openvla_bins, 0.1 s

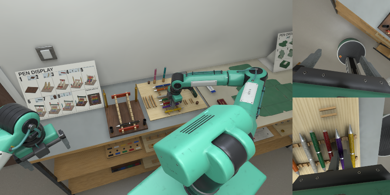R 167 45 1133, -3 66 75, 32 72 -62, 13. L -323 194 593, -4 66 75, 78 -45 44, 110. Camera 915, 4 -66 -75

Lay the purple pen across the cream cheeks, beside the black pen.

120 126 120 131 112 111 21 128 128 128 128 128 128 255
